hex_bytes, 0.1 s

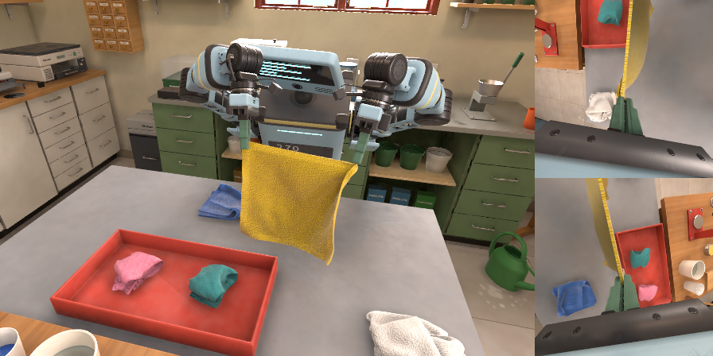R -49 348 766, 2 93 -38, -22 -36 -91, 3. L 222 347 698, -22 93 -30, 37 36 85, 2. Base. Camera 1476, 1 50 86, 100 -2 0

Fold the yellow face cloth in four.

800800800800800800FAB800800800800800800FDC800800800
